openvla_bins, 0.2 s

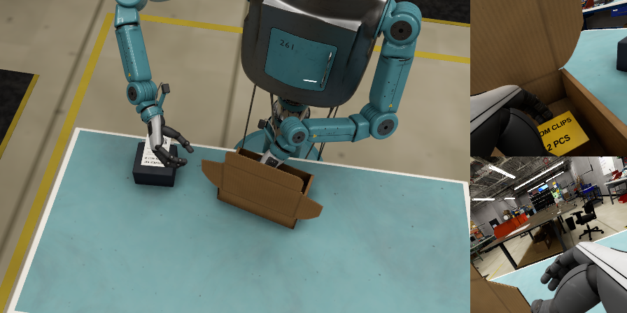R -138 -4 1376, 83 53 17, -39 77 -50, 26, tips 15 26 124, 21 67 125, 4 67 125. L 42 74 1530, -42 37 83, 32 -79 52, 63, tips 15 -7 124, 21 -85 125, 4 -85 125. Base. Camera 1365, 5 -52 -85

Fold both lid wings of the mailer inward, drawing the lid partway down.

128 128 128 128 128 128 69 128 128 128 128 128 128 128 128 128 128 125 123 128 128 128 167 128 128 128 128 128 128 128 128 128 128 128 128
